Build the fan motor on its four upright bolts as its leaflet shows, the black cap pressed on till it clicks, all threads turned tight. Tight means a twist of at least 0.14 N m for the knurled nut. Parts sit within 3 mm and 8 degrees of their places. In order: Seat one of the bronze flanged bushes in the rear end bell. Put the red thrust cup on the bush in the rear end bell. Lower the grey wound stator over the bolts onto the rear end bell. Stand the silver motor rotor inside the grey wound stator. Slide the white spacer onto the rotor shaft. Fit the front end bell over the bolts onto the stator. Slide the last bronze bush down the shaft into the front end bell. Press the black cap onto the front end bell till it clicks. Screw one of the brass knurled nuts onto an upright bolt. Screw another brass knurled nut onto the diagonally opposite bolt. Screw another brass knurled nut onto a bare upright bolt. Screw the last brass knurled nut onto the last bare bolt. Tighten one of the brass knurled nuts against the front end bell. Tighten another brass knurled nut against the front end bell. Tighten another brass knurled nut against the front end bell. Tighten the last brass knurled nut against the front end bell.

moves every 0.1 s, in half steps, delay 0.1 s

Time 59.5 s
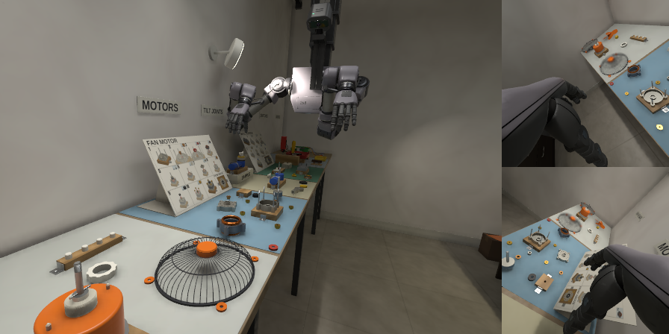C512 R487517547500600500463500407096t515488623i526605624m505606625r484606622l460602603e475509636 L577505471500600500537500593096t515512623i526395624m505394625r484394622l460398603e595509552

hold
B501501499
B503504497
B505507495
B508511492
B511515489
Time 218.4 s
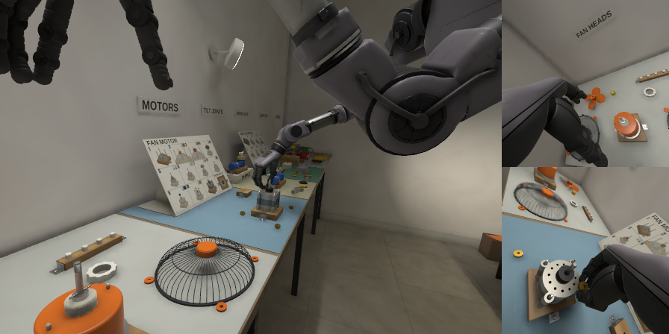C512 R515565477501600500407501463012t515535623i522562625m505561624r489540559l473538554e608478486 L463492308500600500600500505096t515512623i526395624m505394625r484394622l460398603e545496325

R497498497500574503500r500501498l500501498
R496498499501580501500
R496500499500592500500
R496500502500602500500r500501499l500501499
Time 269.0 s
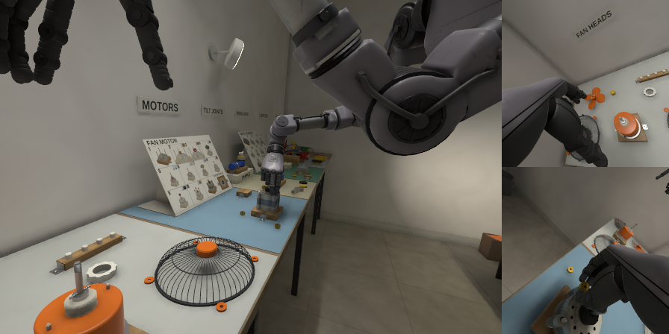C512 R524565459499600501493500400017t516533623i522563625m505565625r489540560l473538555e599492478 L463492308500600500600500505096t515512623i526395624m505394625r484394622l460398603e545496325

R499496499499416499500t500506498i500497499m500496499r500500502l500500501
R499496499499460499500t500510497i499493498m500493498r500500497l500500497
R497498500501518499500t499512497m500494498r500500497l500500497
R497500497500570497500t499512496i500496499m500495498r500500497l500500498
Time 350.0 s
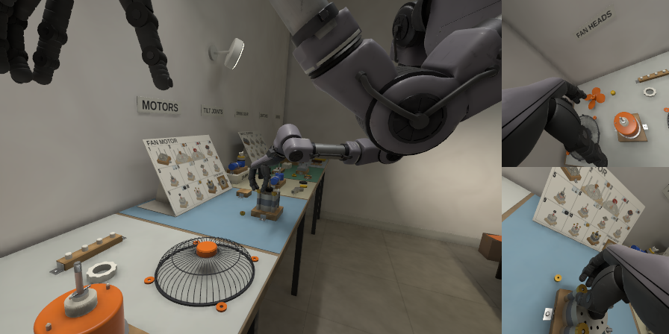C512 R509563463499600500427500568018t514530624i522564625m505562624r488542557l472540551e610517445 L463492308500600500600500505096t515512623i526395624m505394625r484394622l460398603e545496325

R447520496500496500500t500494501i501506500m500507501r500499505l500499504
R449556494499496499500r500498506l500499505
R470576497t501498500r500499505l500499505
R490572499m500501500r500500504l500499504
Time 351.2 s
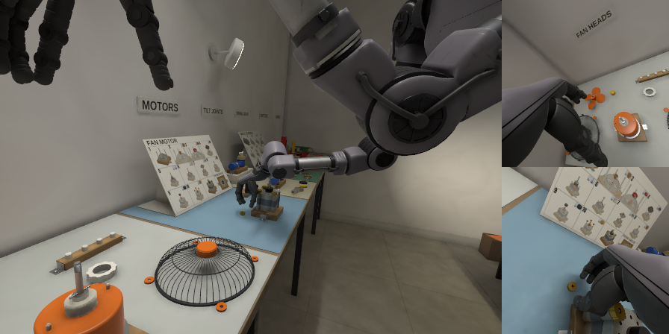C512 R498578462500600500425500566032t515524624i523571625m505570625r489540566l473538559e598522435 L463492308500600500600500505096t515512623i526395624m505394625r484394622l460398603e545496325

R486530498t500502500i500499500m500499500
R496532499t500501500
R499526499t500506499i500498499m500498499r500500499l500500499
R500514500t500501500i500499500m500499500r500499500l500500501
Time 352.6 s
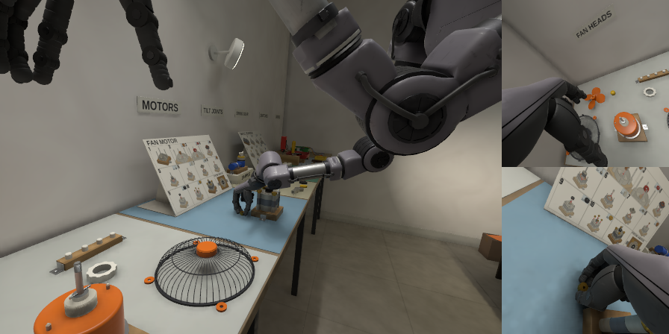C512 R495587462500600500425500566015t515532625i522562626m505562625r489540566l473538560e592523431 L463492308500600500600500505096t515512623i526395624m505394625r484394622l460398603e545496325

Rt500505499i500498499m500498499r500500499l500500499
Rt501512496i500497498m500497498r500500497l500500497
Rm500496498
Rr500500497
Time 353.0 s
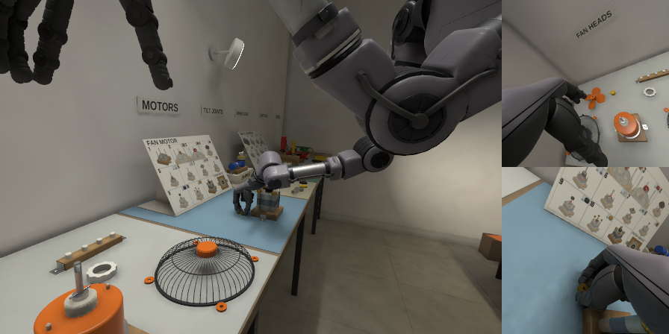C512 R495587462500600500425500566014t515532625i522559626m505561625r489540566l473538559e592523431 L463492308500600500600500505096t515512623i526395624m505394625r484394622l460398603e545496325

Ri500494498m500494498r500500497l500500498
Rl500500498
Rr500500497l500500498
R500498500t501510497l500500498
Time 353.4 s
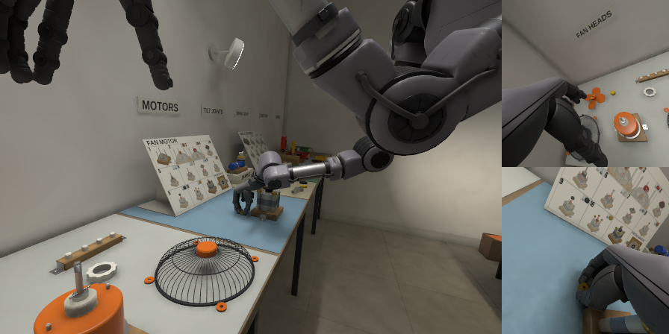C512 R495587462500600500425500566012t515534624i522560625m505561625r489540561l473538556e592523431 L463492308500600500600500505096t515512623i526395624m505394625r484394622l460398603e545496325

R500482500t501511497r500501497l500501498
R500464500m500494497r500501497l500501498
R500440500m500493497l500501498
R500422500r500501498l500501498
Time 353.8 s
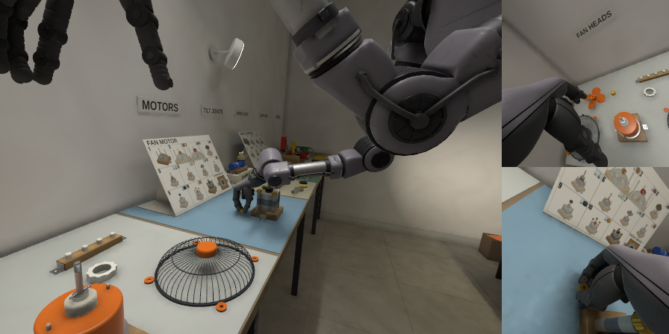C512 R495583462500600500425500566012t515534624i522560625m505561625r488541558l473538553e593522432 L463492308500600500600500505096t515512623i526395624m505394625r484394622l460398603e545496325

R499410501t501513496i499493498
R500410500t501514496m500493497r500502499l500501499
R500414500
R500422500
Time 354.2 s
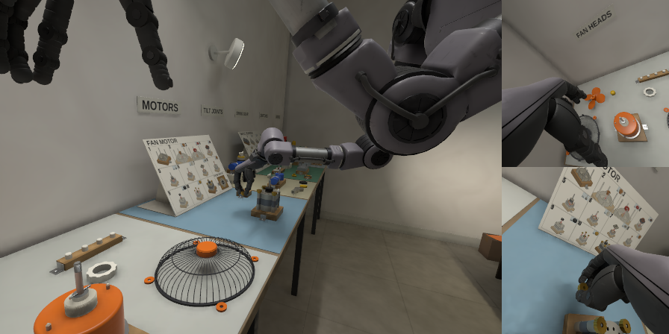C512 R495565462499600500425499566012t515534624i522560625m505561625r488542556l472539551e595521437 L463492308500600500600500505096t515512623i526395624m505394625r484394622l460398603e545496325

R500438500
R500458500
R500478500
hold
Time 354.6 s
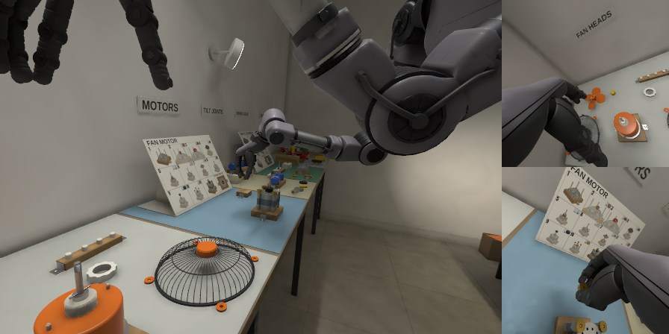C512 R495551462500600500425500566012t515534624i522560625m505561625r488543555l472540551e594519442 L463492308500600500600500505096t515512623i526395624m505394625r484394622l460398603e545496325

hold
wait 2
B500501499
B499508493
B498522482
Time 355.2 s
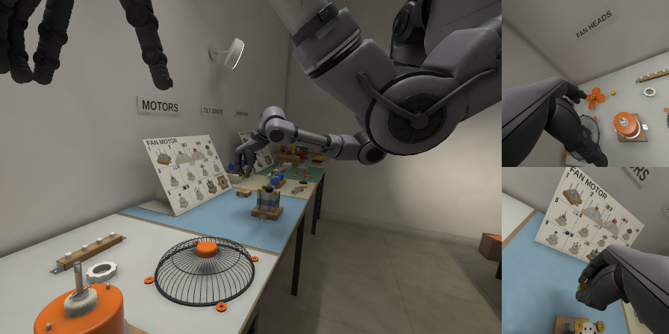C512 R495550462500600500425500566012t515534624i522560625m505561625r488543555l472540551e594519442 L463492308500600500600500504096t515512623i526395624m505394625r484394622l460398603e545496325

B497539469
B497550461
B497556456
B497554457
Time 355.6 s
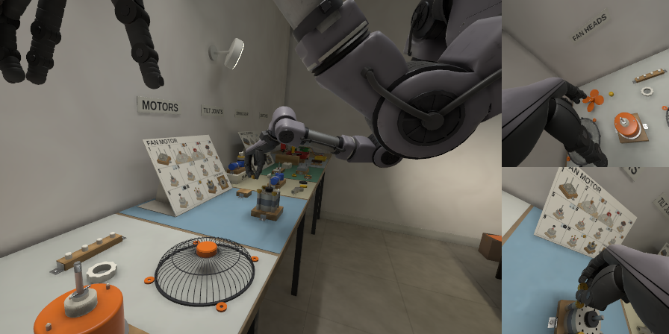C512 R506550456500600500431500572012t515534624i522560625m505561625r488543556l472540551e603519429 L461492306500600500600500496096t515512623i526395624m505394625r484394622l460398603e544496316

B497547462
B497535471
B498519484
hold
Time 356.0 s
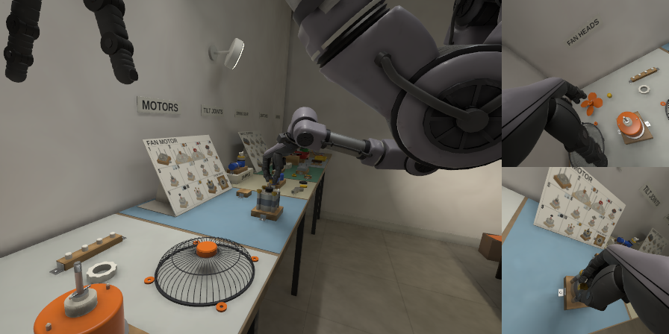C512 R520551446500600500439500579012t515534624i522560625m505561625r488543556l472540551e613519409 L458492302500600500599500485096t515512623i526395624m505394625r484394622l460398603e542496303

hold
hold
hold
hold
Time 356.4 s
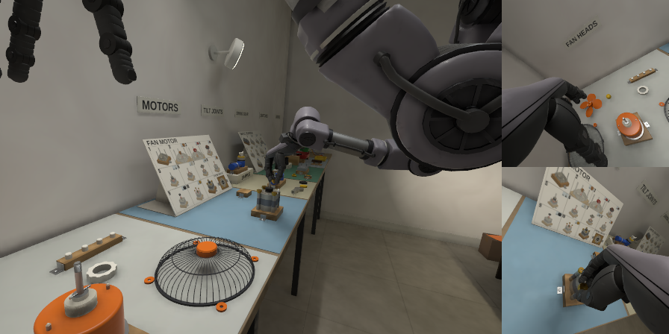C512 R521550447500600500440500580012t515534624i522560625m505561625r488543556l472540551e614519408 L458492303500600500599500484096t515512623i526395624m505394625r484394622l460398603e542496303

hold
R505488512500494500500
R512478529500488500500
R519472551500480500500
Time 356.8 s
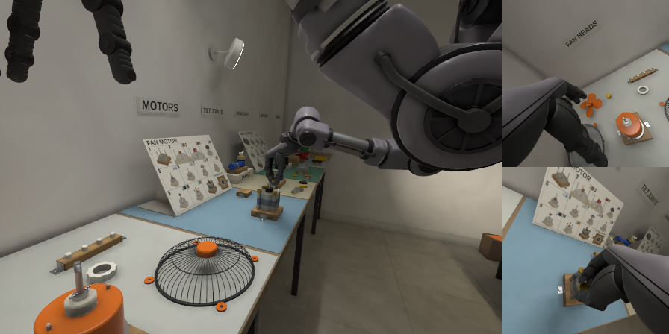C512 R521549447500600500439500579012t515534624i522560625m505561625r488543556l472540551e615518410 L458492303500600500599500484096t515512623i526395624m505394625r484394622l460398603e542496303

R522474565500472500500
R525494574500468500500
R525520574500468500500
R523548564497472500500
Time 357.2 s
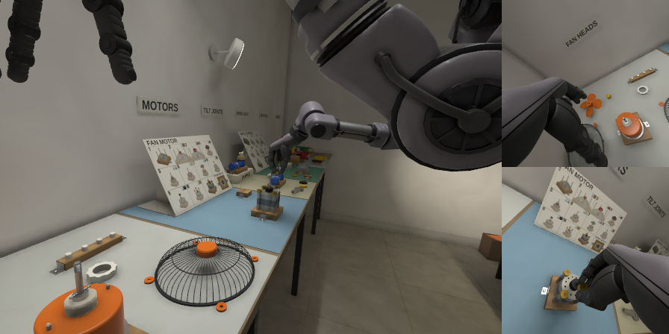C512 R525545458500600501427500568012t515534624i522560625m505561625r488543556l472540551e626503431 L458492303500600500599500484096t515512623i526395624m505394625r484394622l460398603e542496303

R518562549499478501500
R512556532500486500500
R508540518500492500500
R503520508
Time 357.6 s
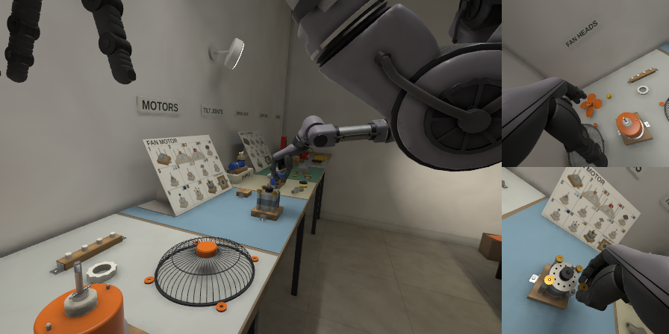C512 R530557471501600500415501552012t515534624i522560625m505561625r488543556l472540551e629497437 L458492303500600500599500484096t515512623i526395624m505394625r484394622l460398603e542496303

hold
hold
hold
R493504496501500501500
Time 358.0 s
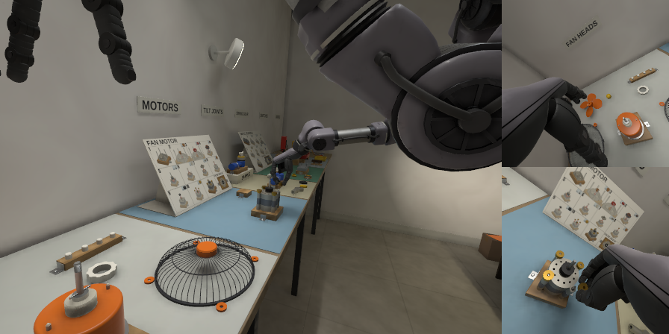C512 R530559473500600500414500551012t515534624i522560625m505561625r488543556l472540551e629497436 L458492303500600500599500484096t515512623i526395624m505394625r484394622l460398603e542496303

R487510491
R487512491
R493510496
R500510500
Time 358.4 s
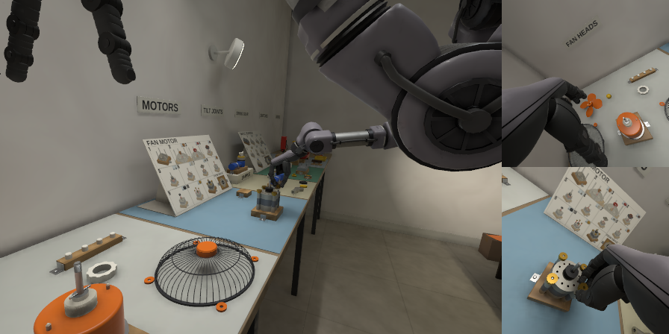C512 R528561471500600500414500551012t515534624i522560625m505561625r488543556l472540551e627501433 L458492303500600500599500484096t515512623i526395624m505394625r484394622l460398603e542496303

R500510500
R500512500
R500512500
R500508500
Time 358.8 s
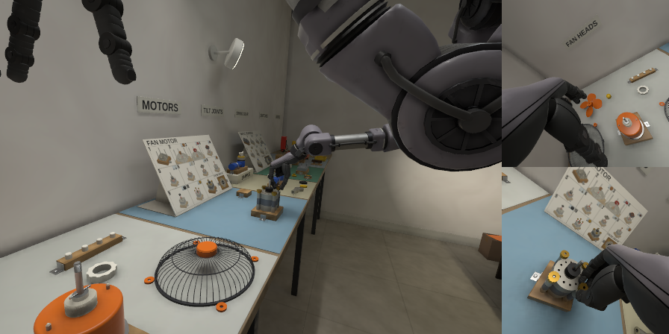C512 R528563471500600500414500551012t515534624i522560625m505561625r488543556l472540551e626502432 L458492303500600500599500484096t515512623i526395624m505394625r484394622l460398603e542496303

hold
hold
R499502501500546500500
R499502501500592500500t501515495m500492497
R499502501500610500500t500515495m500493497
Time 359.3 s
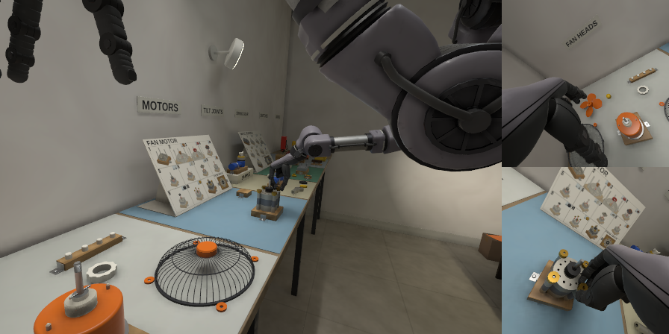C512 R528564471500600500422500562011t515533624i522559625m505560625r488543556l472540551e624506428 L458492303500600500599500484096t515512623i526395624m505394625r484394622l460398603e542496303

R499502501500614500500
R499500501501612499500
R499500501501614499500
R500502503501614499500
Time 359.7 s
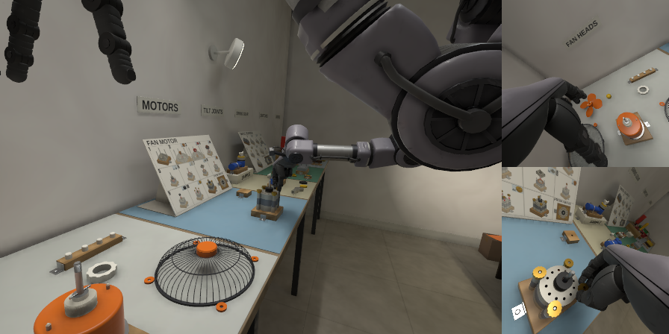C512 R528564471499600500491500600011t514533624i521559625m505560625r488543556l472540551e607515415 L458492303500600500599500484096t515512623i526395624m505394625r484394622l460398603e542496303

R501502501501616499500t501512497i500496499m500494498
R500500500500614497500t501504499i500499500m500498500
R501500499499604499500t501500500i500501500m500501500
R501502499499566499500t500499500
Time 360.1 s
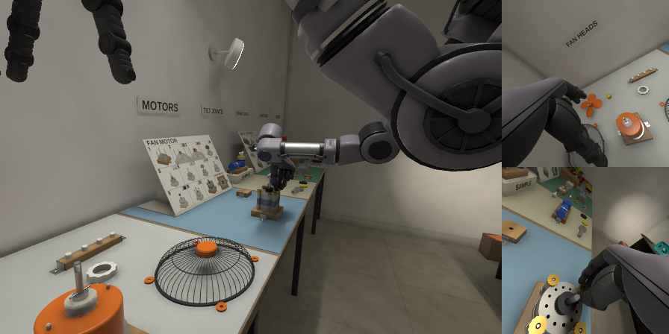C512 R528564472499600500569500573012t514533625i522559625m505561625r488543556l472540551e581511411 L458492303500600500599500484096t515512623i526395624m505394625r484394622l460398603e542496303

R501502499500518497500i500501500
R500502497501458499500t501499500i500501500m500501500
R498502496500412500500t501497500i500503500m500503500
R501504496500390500500t501496500m500503500
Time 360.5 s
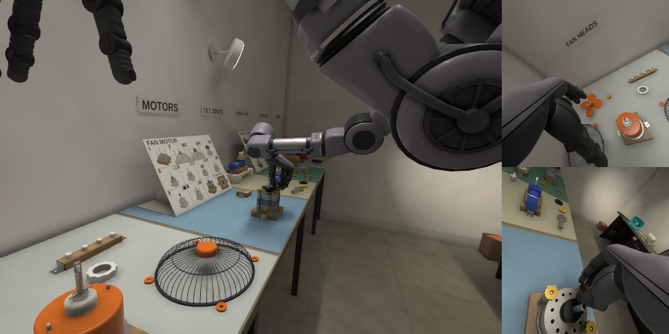C512 R528564472499600501579500561015t514532625i522561625m505562625r488543556l472540551e576509411 L458492303500600500599500484096t515512623i526395624m505394625r484394622l460398603e542496303

R501502499501388499500i500502500
R500498500501388499500i500502500m500500499r500499502l500499501
R500498500500388500500m500499500r500499505l500499504
R501500499500388503500t500501500r500499505l501498505
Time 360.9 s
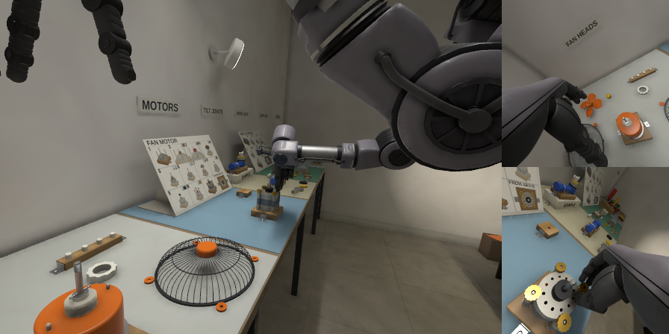C512 R528564472500600500519500598021t515528625i522563625m505565625r488543556l472540551e600516412 L458492303500600500599500484096t515512623i526395624m505394625r484394622l460398603e542496303

R501500499500386503500t500503500i500498500m500500501r500498508l500499507
R501498499500388500500t500506500i500495500m500497500l500499505
R501496499500392500500m500495500
R500496500500432503500t501504499i500498499m500498499
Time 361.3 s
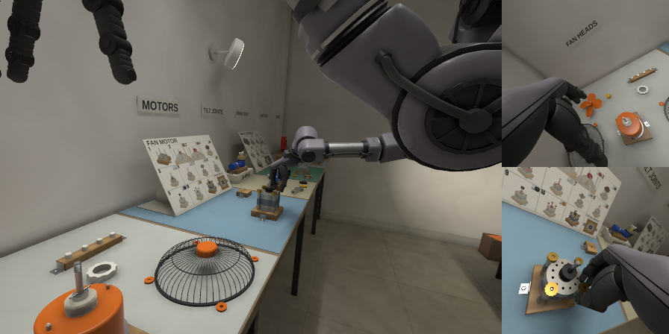C512 R528565471501600501441500581019t515530625i522564625m505564625r489541563l473538558e621509425 L458492303500600500599500484096t515512623i526395624m505394625r484394622l460398603e542496303

R499498501499484504500t501508497i500497498m500498498r500500499l500500499
R499500499499542501500t501514495i500494498m500496498r500500497l500500497
R497500500499586499500t501515495m500495498
R496498502500608500500t501513496r500500497l500500498
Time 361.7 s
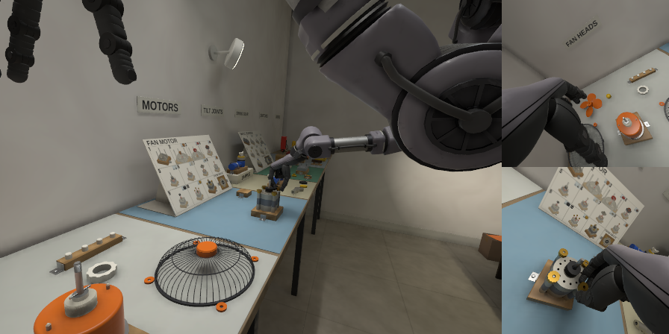C512 R528565471500600500422500562013t515533624i522561625m505561624r489540564l473538558e624506428 L458492303500600500599500484096t515512623i526395624m505394625r484394622l460398603e542496303

R496498502501614501500t502513496i499493498m500494498r500500497l500500498
R497498503501614501500l500500498
R497498503500614500500m500495498r500500497l500500498
R499498501501612499500
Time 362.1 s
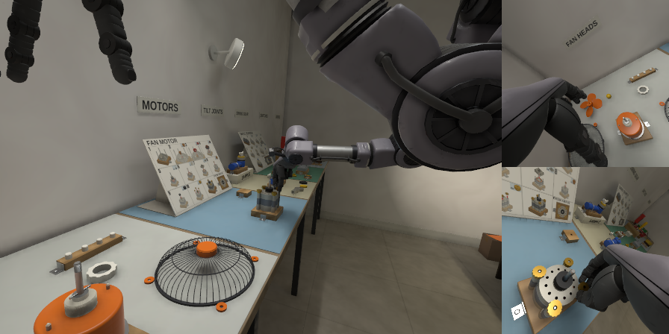C512 R528565471499600500482500598012t514534624i522560625m505561624r489540561l473538556e607516414 L458492303500600500599500484096t515512623i526395624m505394625r484394622l460398603e542496303

R499498501500612497500t502510497i500496499m500496499l500500498
R499498501500612497500t501504499i500499499m500499499r500500501l500501500
R499498501500606497500t500499500i500501500m500501500l500500501
R500498500501564499500
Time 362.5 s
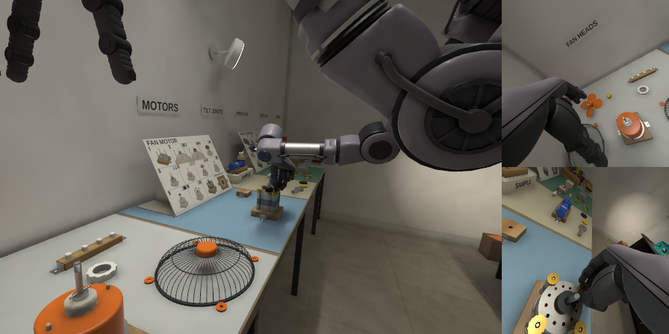C512 R528565472499600500561501579012t514533624i522560625m505561624r489540559l473538553e581511411 L458492303500600500599500484096t515512623i526395624m505394625r484394622l460398603e542496303

R500498500500516500500t501499500i500501500
R499500499500458500500t502499500i500501500m500501500
R497500500500414497500t502498500i500501500
R500500497500392497500i500501500
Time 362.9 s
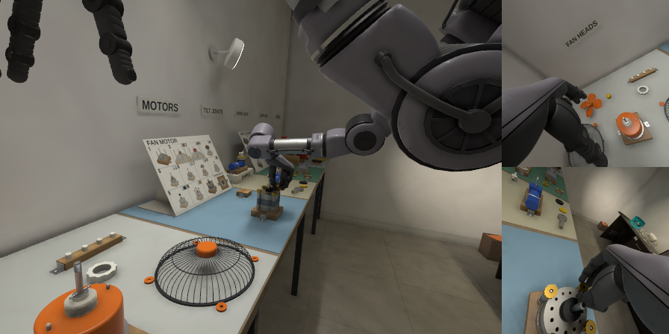C512 R528564472499600501579500562015t513532624i522562625m505562624r489541560l473538555e577509411 L458492303500600500599500484096t515512623i526395624m505394625r484394622l460398603e542496303

R501500499500388500500
R501500499500388500500
R501500499500390500500r500500501
R500500500499388501500t500499500i500501500r500500503l500500502
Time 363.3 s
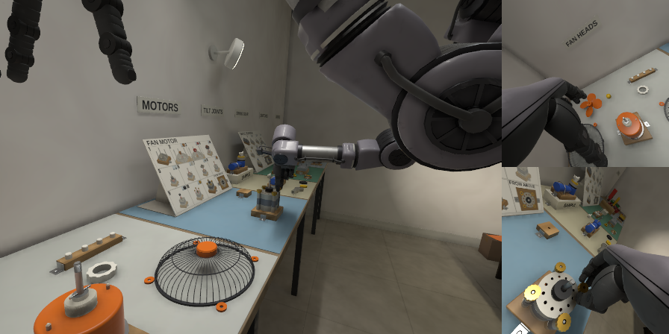C512 R528564471501600500509500600018t515530624i522563625m505563625r489541560l473538555e600516412 L458492303500600500599500484096t515512623i526395624m505394625r484394622l460398603e542496303

R503500500499390501500t500501500i500499500m500500501r500500506l500500505
R501500499499388501500t500504500i500496500m500497500
R500498500499398501500m500496500r500500503
R500498503500436503500i500500499m500499500
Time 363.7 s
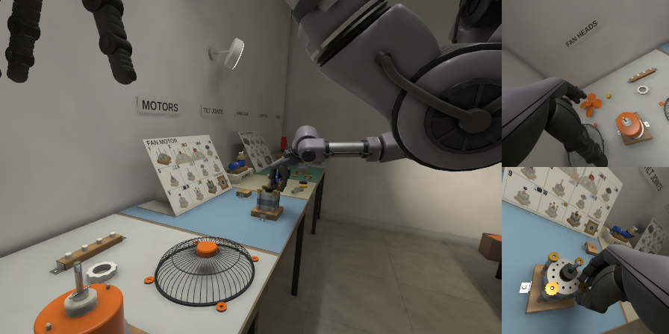C512 R528565471501600501431500573017t515531624i522562625m505563625r489540565l473537559e621509425 L458492303500600500599500484096t515512623i526395624m505394625r484394622l460398603e542496303

R500498503497486503500t501508498i500499499m500498499r500500498l500500498
R500500500496544502500t501514495i500496498m500496497r500500497
R499500501499588501500m500495497l500500497
R496500502500606500500t501513496i499494499m500494498r500500497
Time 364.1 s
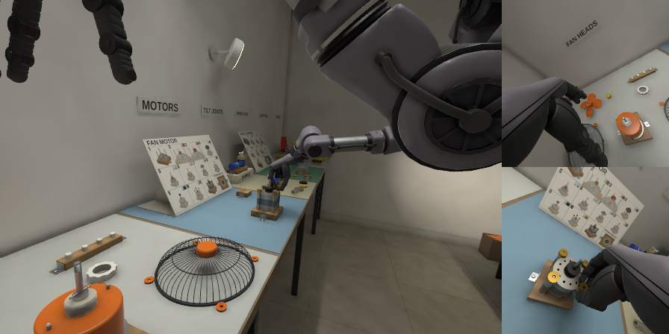C512 R528564471500600500422500563013t515533624i522561624m505561625r489540564l473538558e624506428 L458492303500600500599500484096t515512623i526395624m505394625r484394622l460398603e542496303

R497500503500614500500r500500497l500500498
R497500503500616500500l500500498
R499500501501616499500r500500497l500500498
R500500503501616499500l500500498
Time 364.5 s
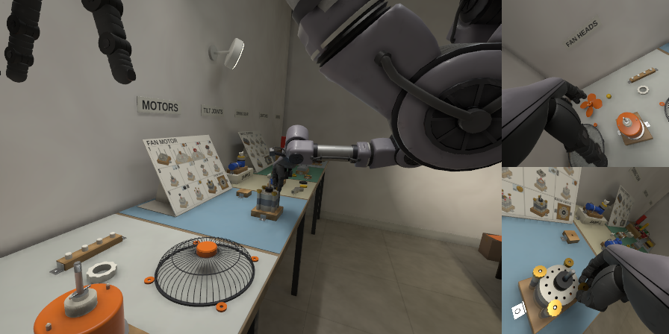C512 R528564471499600500491500600012t515534624i522560625m505561625r489540561l473538555e607516415 L458492303500600500599500484096t515512623i526395624m505394625r484394622l460398603e542496303

R499500501501614499500t501510497i500496499m500496499
R500500503499612499500t500503499i500499499m500499499r500500501l500500501
R501500501499604499500t500499500i500501500m500500499r500500502
R501498499500568497500m500501500
